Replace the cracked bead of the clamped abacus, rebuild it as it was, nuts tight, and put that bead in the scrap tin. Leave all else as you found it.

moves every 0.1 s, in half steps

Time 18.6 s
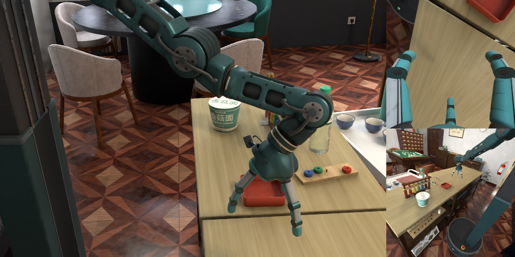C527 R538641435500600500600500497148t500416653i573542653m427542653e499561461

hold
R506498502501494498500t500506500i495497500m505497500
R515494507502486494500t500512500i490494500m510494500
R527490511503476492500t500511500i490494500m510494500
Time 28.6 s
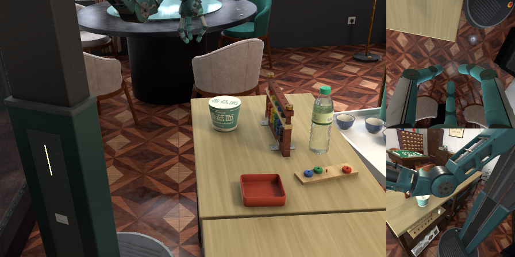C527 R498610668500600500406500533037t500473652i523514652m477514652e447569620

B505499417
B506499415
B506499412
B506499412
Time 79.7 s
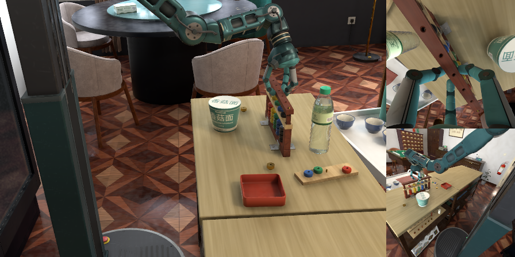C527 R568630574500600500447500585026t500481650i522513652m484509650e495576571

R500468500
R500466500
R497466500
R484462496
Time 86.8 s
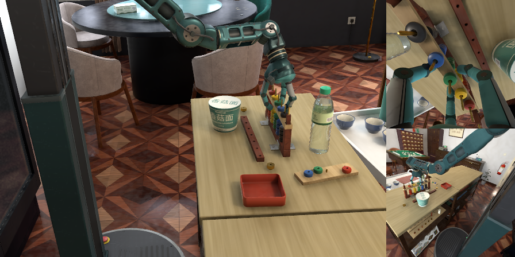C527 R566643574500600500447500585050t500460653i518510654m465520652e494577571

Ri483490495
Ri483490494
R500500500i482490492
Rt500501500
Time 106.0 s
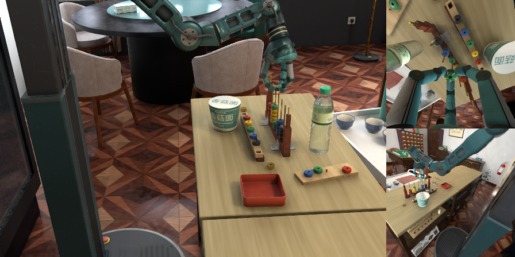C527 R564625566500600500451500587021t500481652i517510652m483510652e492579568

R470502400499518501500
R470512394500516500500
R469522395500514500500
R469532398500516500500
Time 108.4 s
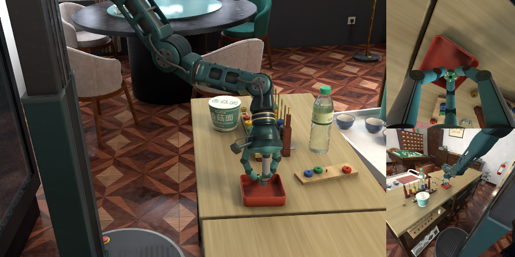C527 R541659490500600500496500600021t500481652i517510652m483510652e483584534

R501538501
R499536501
R500530500
R500518500i495496498m507496497
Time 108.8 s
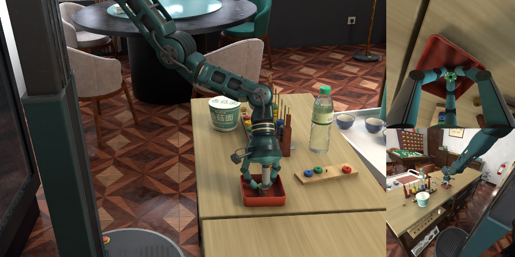C527 R541666490500600500496500600021t500481652i517510652m483510652e486581533

hold
hold
hold
Rt500504498i496497498m505497497
Rt500501499i499499499m502499499
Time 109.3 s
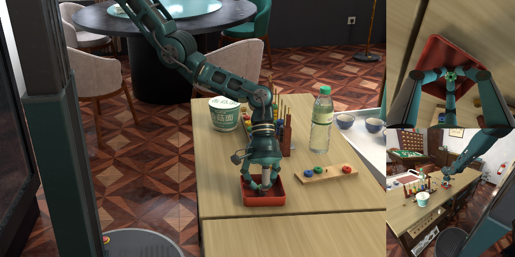C527 R542667490500600500496500600021t500481652i517510652m483510652e487581533

Rt500499500i501500500m499500500
Rt500499500i501501500m499501500
Rt500498500i502501500m498501500
Rt500498500i502501500m498501500
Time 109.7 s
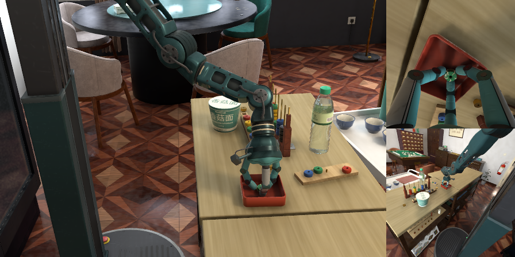C527 R541667490500600500496500600025t500480652i518511652m482511652e487581533

Rt500497500i502501500m497501500
Ri502501500
R500498500
R500486500t500499500
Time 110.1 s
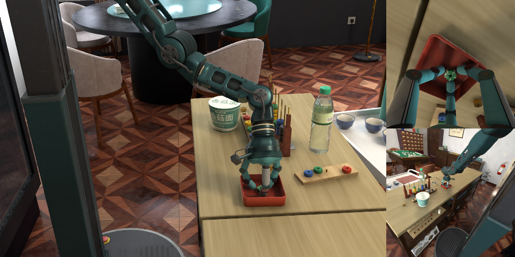C527 R541666490500600500496500600031t500477652i521512652m479512652e487581533

R500474500
R500464500
R501458501
R513448507
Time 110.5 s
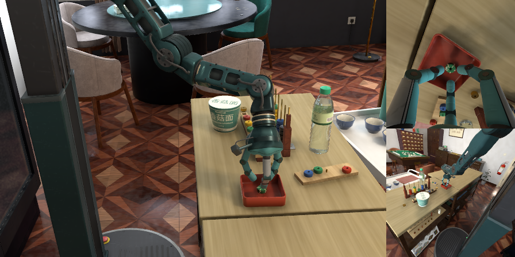C527 R542658490500600500496500600031t500476652i521512652m479512652e483584534

R527440513
R544430518500496500500
R555420524500492500500
R558416527500490500500
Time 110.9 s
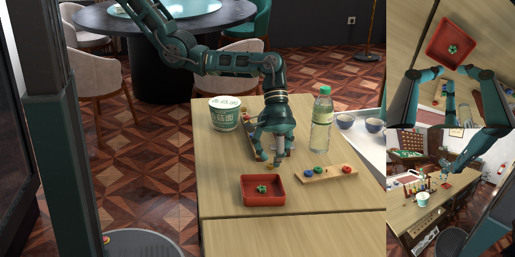C527 R551643494500600500492500600031t500476652i521512652m479512652e487581536

R558416527500490500500
R557416525500492500500
R558416524500494500500
R559418525500494500500
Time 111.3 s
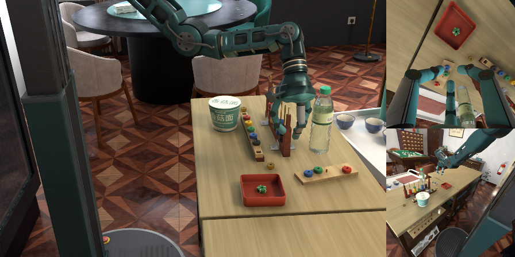C527 R563626500500600500487500599031t500476652i521512652m479512652e496574537

R559418525500492500500
R558416527501492501500
R558416527501492501500
R558418527500492500500
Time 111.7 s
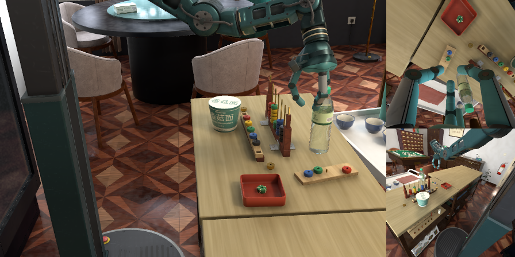C527 R576608505500600500481500598031t500476652i521512652m479512652e507560538

R557424525500490500500
R548438520
R535458515
R520480508
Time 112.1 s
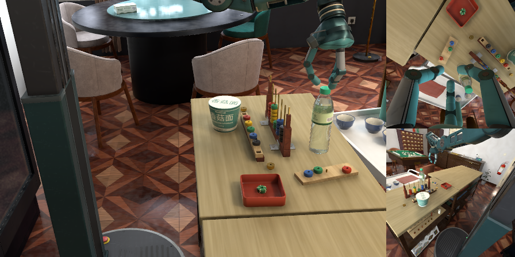C527 R585597509499600500477500597031t500476652i521512652m479512652e516545539

hold
R500500500
hold
hold
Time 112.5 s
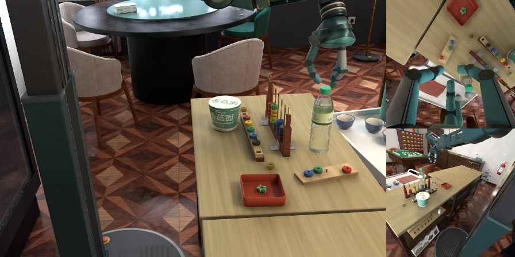C527 R585597509500600500478500597031t500476652i521512652m479512652e517543540

R500504500
R500514500e497520500
R500524500e497532500
R500534500e499540501
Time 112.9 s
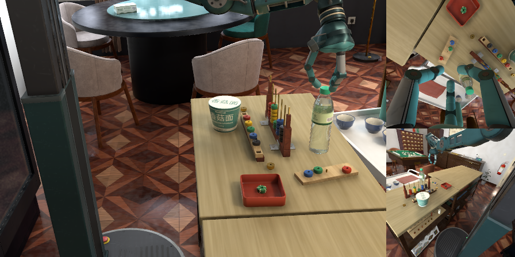C527 R585600509500600500478500597031t500476652i521512652m479512652e516547540

R500540500e499542501
R500552500e497550500
R500558500e497550500
R500558500e499550501
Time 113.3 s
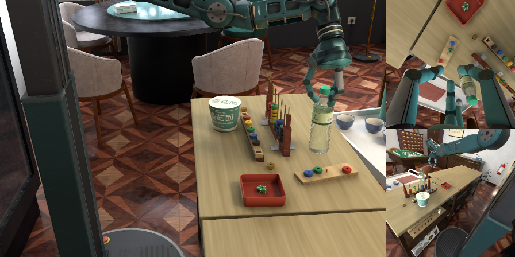C527 R585612509500600500478500597031t500476652i521512652m479512652e516556540

R500550500e499550501
R500548500e499548501
R500546500e500548500
R500546500e500548500
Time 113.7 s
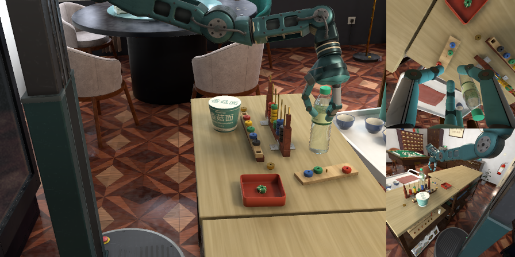C527 R585622509500600500478500597031t500476652i521512652m479512652e516566540

R501544501e500548500
R501546501e500548500
R500546500e500548500
R500548500e499548499
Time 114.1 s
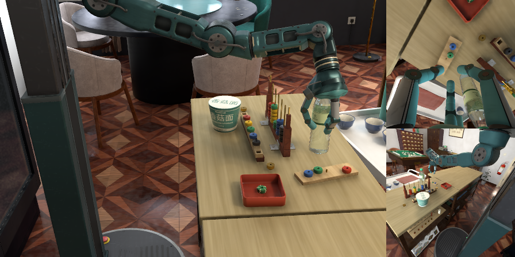C527 R585632509500600500478500597031t500476652i521512652m479512652e516576540

R500548500e500548500
R500548500e500548500
R500546500e500548500
R500548500e500548500
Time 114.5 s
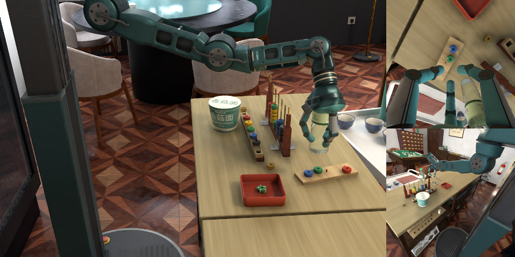C527 R585642509500600500478500597031t500476652i521512652m479512652e516586540

R500546500e500548500
R500546500e500548500
R500546500e500548500
R500544500e500548500
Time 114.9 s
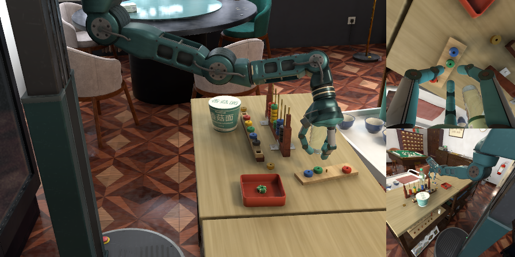C527 R585652509500600500478500597031t500476652i521512652m479512652e516596540

R500536500e500548500
R500526500e500538500
R500518500
hold
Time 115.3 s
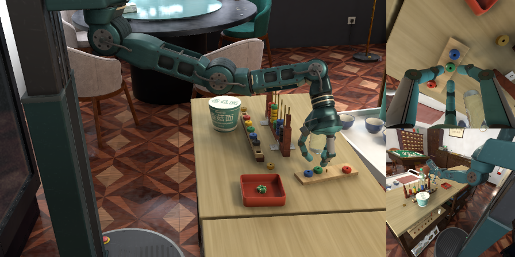C527 R585656509500600500478500597031t500476652i521512652m479512652e516603540

hold
hold
hold
hold
R500512500t500498500i502501500m498501500
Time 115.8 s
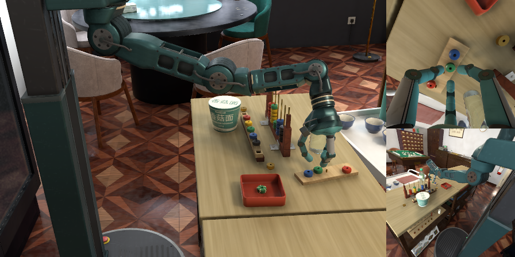C527 R585657509500600500478500597031t500476652i521512652m479512652e516603540

R501524501499498499500
R501530501t500498500
R501528501
R500526500
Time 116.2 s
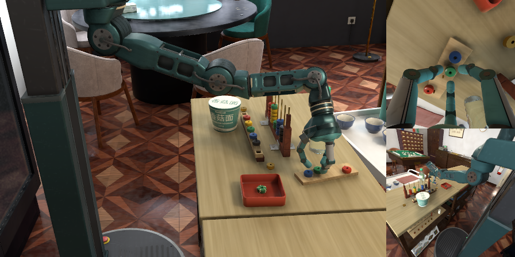C527 R585663510500600499477501597036t500474652i523513652m477513652e516604540

R500522500501500499500
R500514500
hold
R500502500
hold
Rt500502500i498499500m502499500
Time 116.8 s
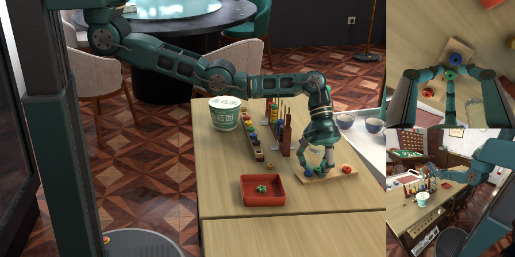C527 R585665510501600500477500597036t500474652i523513652m477513652e516604540

Rt500508500i493496500m507496500
Rt500504500i497498500m503498500
Rt500504499i494496498m506497498
Rt500505498i492495497m508496497
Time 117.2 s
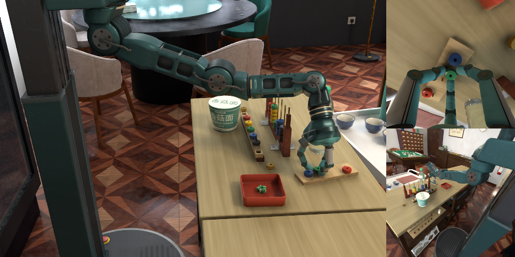C527 R585665510501600500477500597025t500479652i519511652m482510652e516604540

hold
hold
hold
hold
R500496500
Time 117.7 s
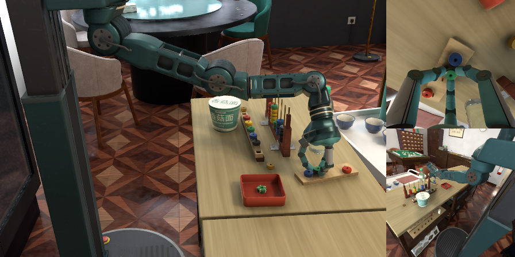C527 R585665510501600500477500597021t500481652i517510652m484509652e516605540

R500486500e503484500
R500476500e503470500
R500464500e503460500
R500458500e500456500
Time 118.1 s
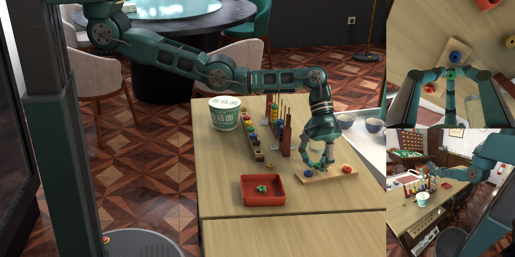C527 R585660510501600500477500597022t500481652i517510652m484509652e516600540

R500448500e500452500
R500442500e500452500
R500442500e500454500
R500448500e500454500
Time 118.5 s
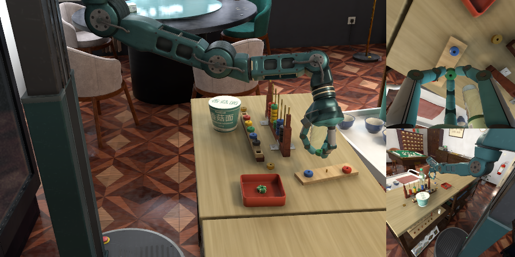C527 R585649510501600500477500597022t500481652i517510652m484509652e516590540

R500454500e500454500
R500456500e500454500
R500456500e500454500
R500454500e500454500
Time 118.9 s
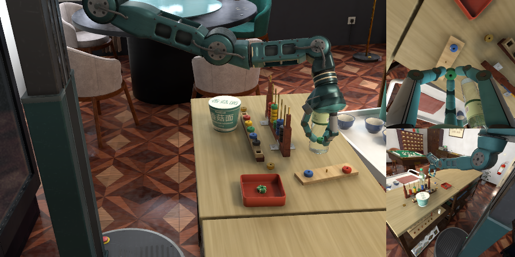C527 R585639510501600500477500597022t500481652i517510652m484509652e516580540

R499454501e500454500
R499454501e500454500
R500454500e500452500
R500454500e500452500
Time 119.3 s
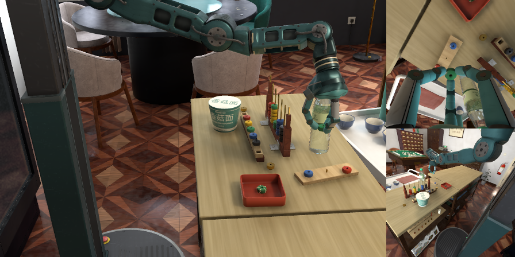C527 R585629510501600500477500597022t500481652i517510652m484509652e516570540

R500452500e500452500
R500450500e500452500
R500452500e500452500
R500454500e500452500
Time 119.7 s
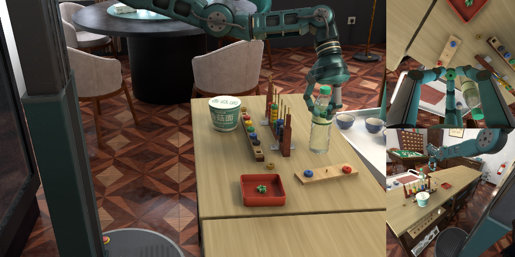C527 R585619510501600500477500597022t500481652i517510652m484509652e516560540

R500456500e500452500
R500452500e500452500
R500454500e500452500
R500460500e500452500
